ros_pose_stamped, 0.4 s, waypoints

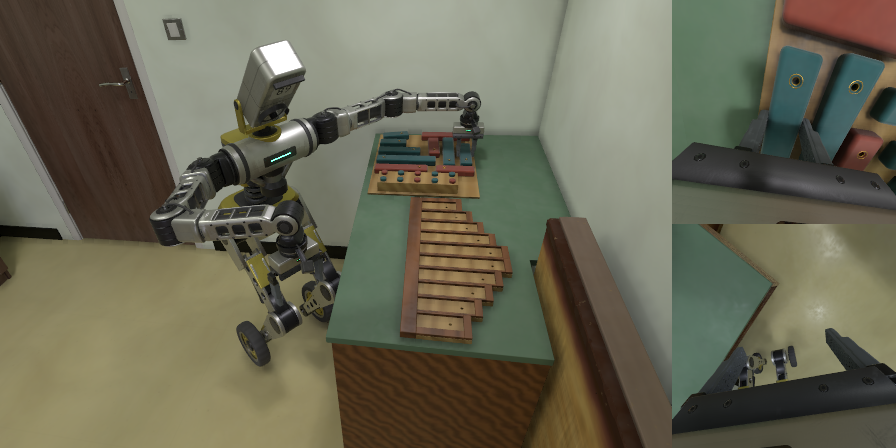R 502 -229 898, 0 0 -100, 0 -100 0, 110. L 277 727 811, 0 0 -100, -77 -64 0, 43. Base. Camera 1179 -609 1652, -64 48 -60, 64 77 -7
right_pose: {position: {x: 0.5019, y: -0.2290, z: 0.8985}, orientation: {x: 1.000, y: 0.000, z: 0.000, w: 0.000}}
right_gripper: {position: 0.1100}
left_pose: {position: {x: 0.2771, y: 0.7268, z: 0.8112}, orientation: {x: -0.906, y: 0.423, z: 0.001, w: 0.000}}
left_gripper: {position: 0.0431}
base: {forward: 0.0000, left: 0.0000, turn_left: 0.000}

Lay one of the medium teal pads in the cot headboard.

left_pose: {position: {x: 0.2772, y: 0.7269, z: 0.8203}, orientation: {x: -0.905, y: 0.426, z: 0.001, w: 0.000}}
left_gripper: {position: 0.0329}
base: {forward: 0.0000, left: 0.0000, turn_left: 0.001}
